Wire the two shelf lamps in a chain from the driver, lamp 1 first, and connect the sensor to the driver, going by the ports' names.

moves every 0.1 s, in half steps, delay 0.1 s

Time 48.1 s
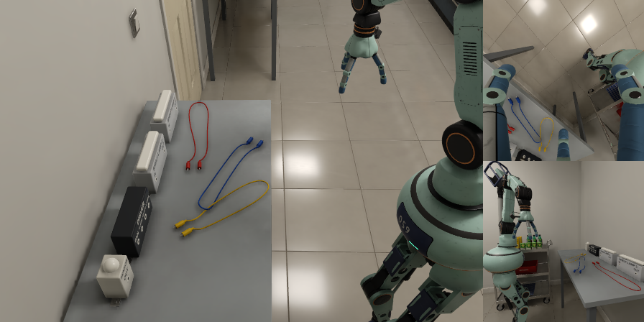C542 R585677540500600501531501405142t500418647i571541647m429541647e619576469

hold
B504499496
B513496487
B526492475
B539489464
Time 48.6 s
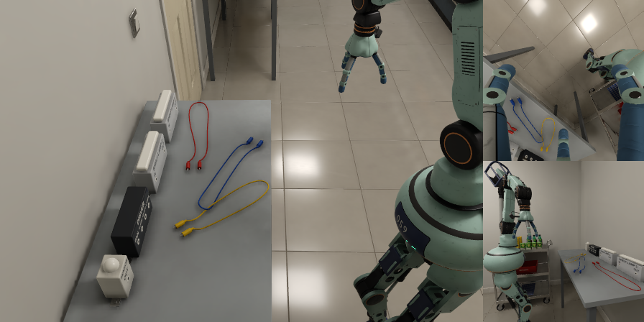C542 R585677541500600501528501404142t500418647i571541647m429541647e617577469

B549486455
B555483449
B558481445
B558481445
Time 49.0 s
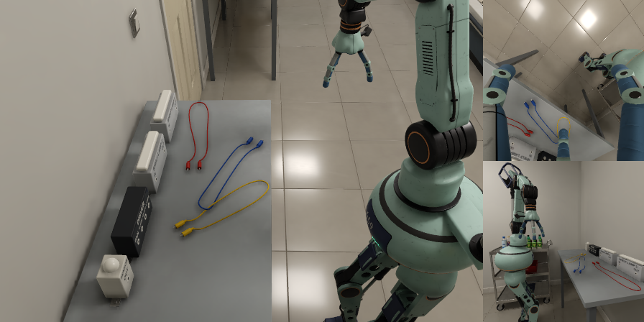C542 R575677547500600501514501401142t500418647i571541647m429541647e599576471

B554483449
B547485455
B539488462
B527492474
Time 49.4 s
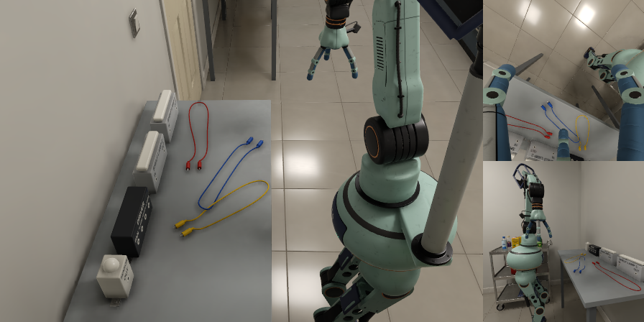C542 R566678556500600501499501400142t500418647i571541647m429541647e579576478

B514496486
hold
hold
hold
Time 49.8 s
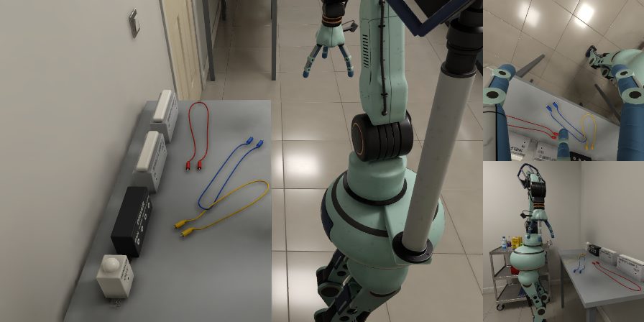C542 R565678559500600500496501400142t500418647i571541647m429541647e572576481

hold
hold
hold
hold
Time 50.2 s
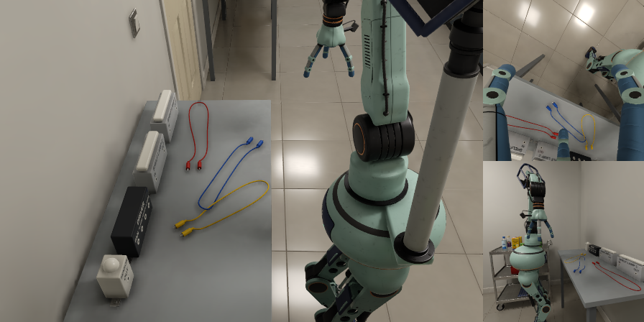C542 R565677559500600501496501400142t500418647i571541647m429541647e573576480

Rt500505500i496498500m504498500
Rt500511503i487493503m513493503
Rt500534507i473484506m527484506
Rt500540505i473484504m527484504
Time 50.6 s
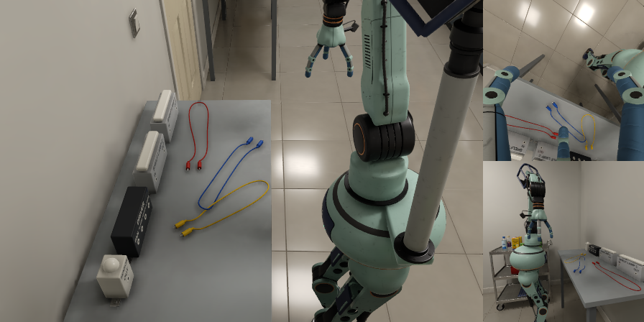C542 R565678559500600501496501400119t500432650i559534650m441534650e572576480

Rt500543500i473484501m527484501
Rt500545489i473485497m527485497
Rt500544481i476486496m524486496
Rt500540472i479488496m521488496
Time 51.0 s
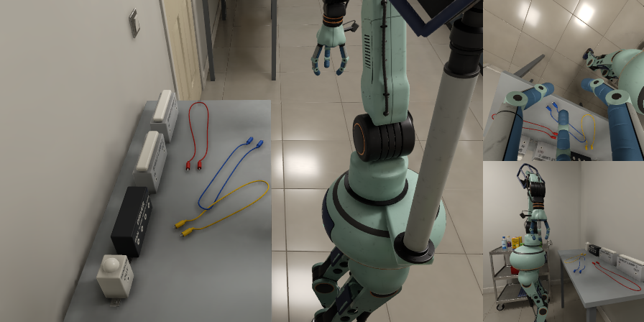C542 R565678559500600501496501400040t500483647i529517650m471517650e572576480

Rt500533467
Rt500525471
Ri497498499m503498499
Rt500505488
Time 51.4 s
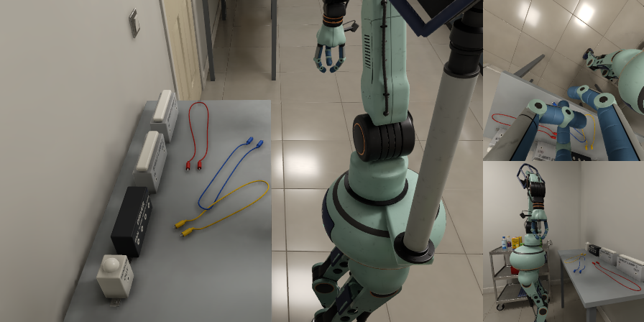C542 R565678559500600501496501400022t500527608i513507647m487507647e572576480

R496502498t500501494
R476516490t500500496
R452534480500502500500t500500498
R426550471504508499500t500500498
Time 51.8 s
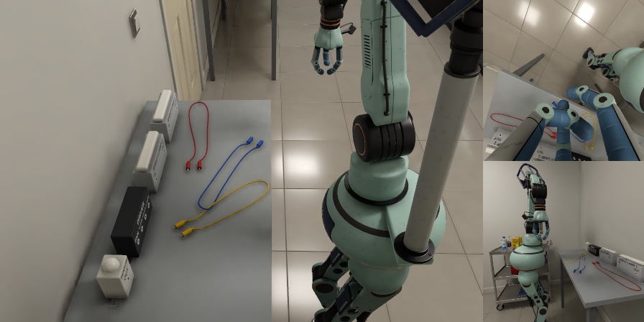C542 R562680557500600501495501400022t500528602i512507647m488507647e572577480

R412560464512512499500
R406566458516518499500
R402568456518522498500t500500501
R399570455520526498500
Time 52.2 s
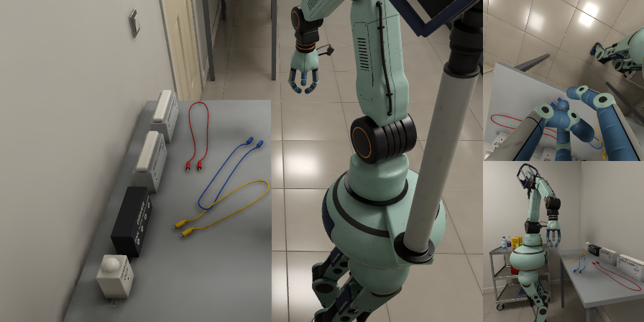C542 R540695548503599511483511402022t500528600i512507647m488507647e563578479

R399570455522528497500t500500502
R399570455523528494500
R400572457521528495500
R406576462518526495500
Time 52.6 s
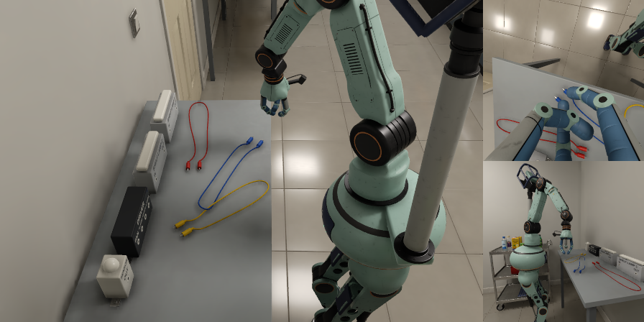C542 R518711539511596526464528411022t500528602i512507647m488507647e547583482

R417580467515522494500
R438576480512516496500
R459572489507510500500
R479562498503506501500
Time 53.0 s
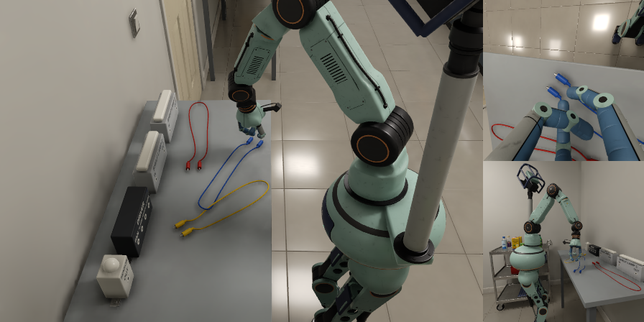C542 R504726534518593532456537418022t500528602i512507647m488507647e532593484

R494546502
R499524503
hold
hold
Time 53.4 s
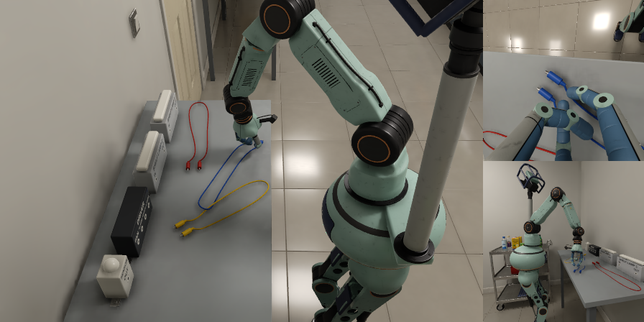C542 R502734534519593532454537420022t500528602i512507647m488507647e525600488

hold
hold
R511508512
R518516522501498502500
R518520522
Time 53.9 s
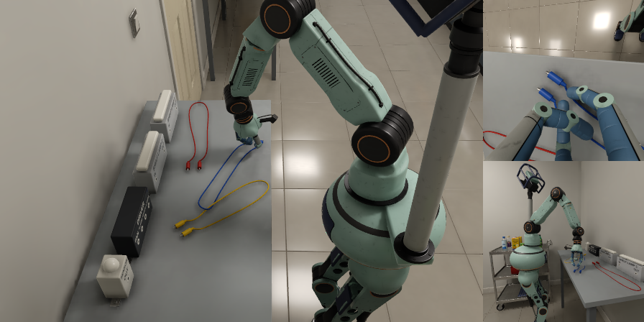C542 R504735536519593532454537419022t500528602i512507647m488507647e525601490

R512522514500498500500
R507520507
R502518503
R499514503
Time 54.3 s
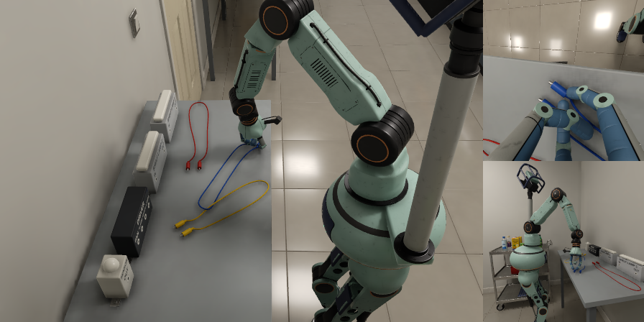C542 R506739538518593533455537419022t500528603i512507647m488507647e524603492

R500510500
R500506500
Ri499501500m501501500
hold
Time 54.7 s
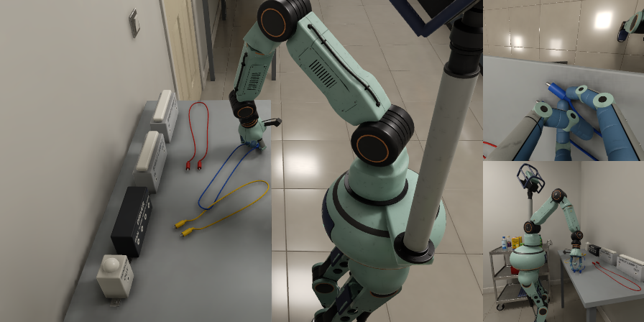C542 R506741539518593533455537419021t500528602i512506646m488506646e523605493

Ri499503501m501503501
Ri499504502m501504502
Ri499505502m501505502
Ri499506502
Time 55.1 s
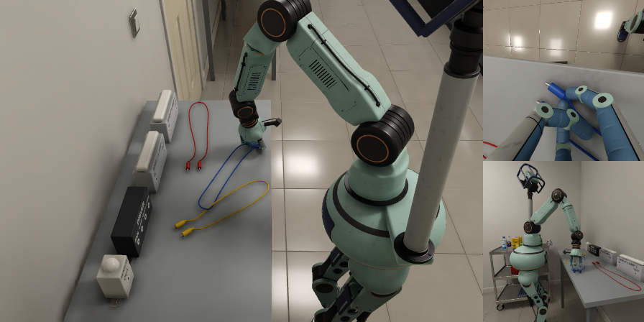C542 R506741539518593533455537419020t500528602i511506647m489506647e523605493

hold
Ri491495496m509495496
Ri485491490m516491490
Ri486492491m514491491
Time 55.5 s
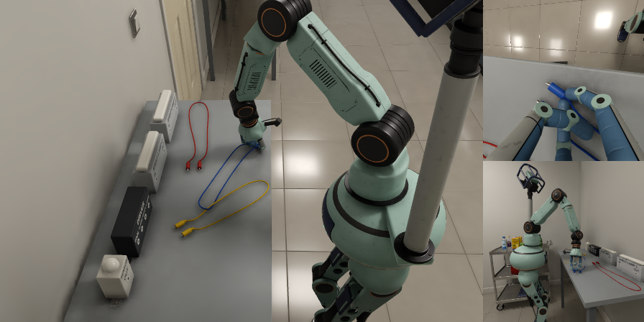C542 R506741539518593533455537419017t500528602i509505647m490505647e523605493

Ri487496493m512496493
Ri488500495m511499495
Ri489501496
hold
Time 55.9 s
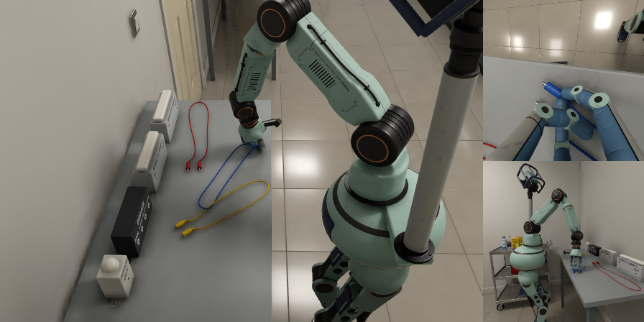C542 R506742539518593533455537419015t500528603i509500645m491501645e523605493

hold
Ri489500495
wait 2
R499476498
R495450493500498500500
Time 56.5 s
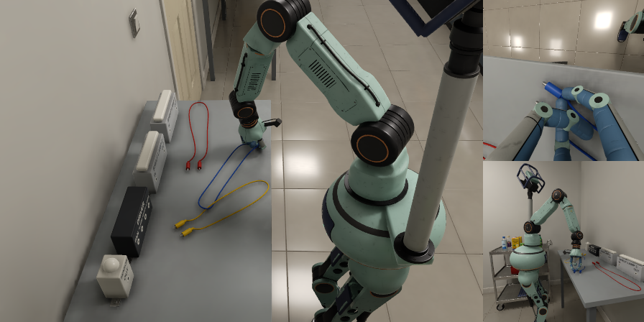C542 R506741539518593533455537419015t500528602i509501645m491502645e524604493

R488426479499488498500
R478416461499474496500
R461432437499458491500
R447458415498446489500
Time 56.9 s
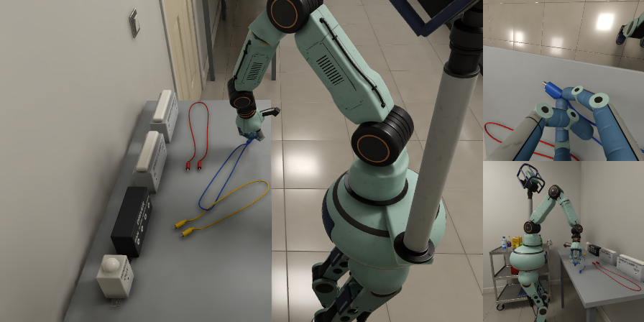C542 R503727534516593534464538415015t500528603i509501645m491502645e529595485

R437484405499436488500
R440502405501432487500
R442510409503430486500
R444512412503428486500
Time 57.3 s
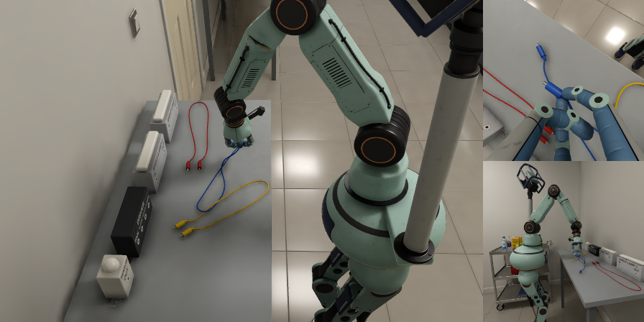C542 R489722512505591541516540410015t500528602i509501645m491502645e527591469

R446512414504426488500
R446512414506426488500
R446512414509426492500
R443512410510426493500
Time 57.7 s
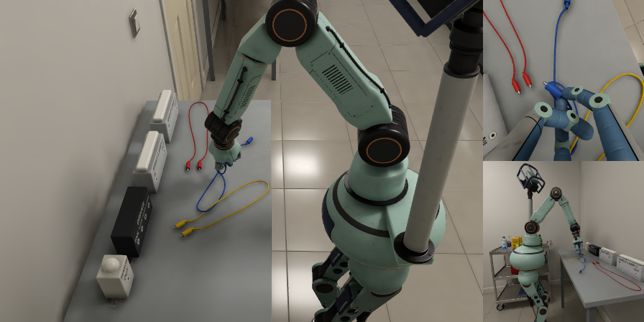C542 R478724495493589544560539430015t500528602i509501645m491502645e524592461

R439512408510428493500
R433514410511432495500
R425516416511438498500
R416520424509448499500
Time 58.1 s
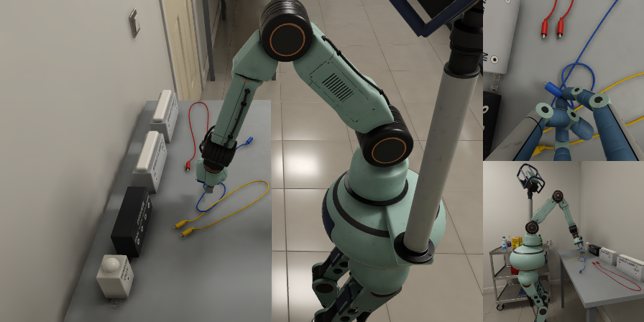C542 R464727476474587543588539475015t500528602i509501645m491502645e520595451

R414520445504464499500
R417520467503480501500
R428518484501490502500
R446514496
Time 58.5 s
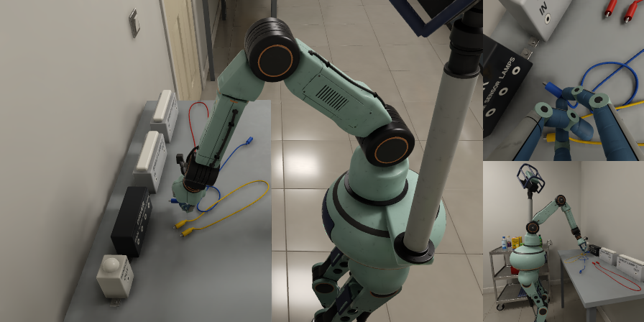C542 R445732462463585538592538504015t500528602i509501645m491502645e512603445

R470506502
hold
R500500500498500501500
hold
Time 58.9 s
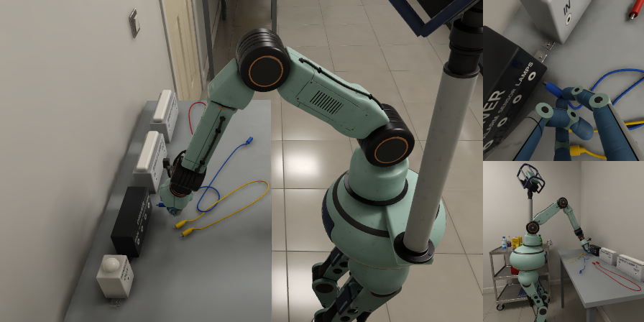C542 R438733462462585538592539505015t500528603i509501645m491502645e509607444

R498500501
R493500500499500503500
R487502499
R483502500499498503500
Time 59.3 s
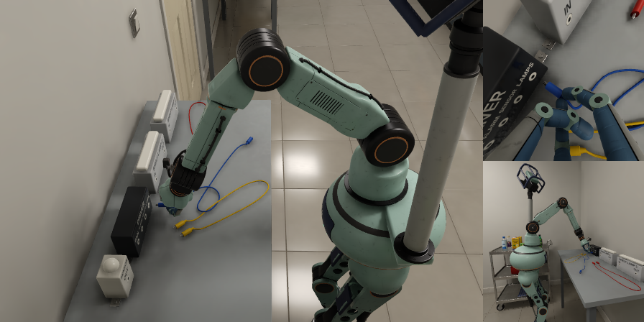C542 R437734462461585537592540505015t500528602i509501645m491502645e508608445

R482502498499498503500
R484502499499500503500
R486500500
R487498502
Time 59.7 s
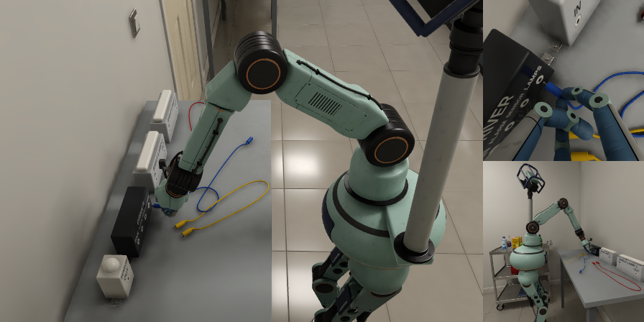C542 R434734461460584536591541505015t500528602i509501645m491502645e507609445

R488498501499498503500
R488498501500498507500
R486498500501496512500
R484498499502494513500
